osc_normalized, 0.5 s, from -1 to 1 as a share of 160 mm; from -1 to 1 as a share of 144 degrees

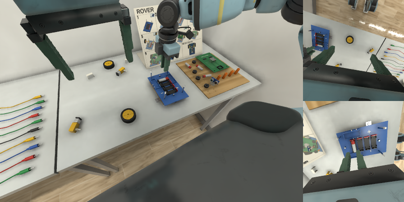R 565 -287 872, 1 -1 -100, -100 5 -1, 19. L 431 -34 1059, 0 0 -100, 0 100 0, 110. Base. Camera 210 -34 1199, 52 -27 -81, -46 -89 0

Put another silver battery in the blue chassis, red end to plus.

[-0.033, -0.093, 0.083, -0.008, -0.001, 0.006, 0.66, 0.000, 0.000, 0.000, 0.000, 0.000, 0.000, -1.00, 0.000, 0.000, 0.000]
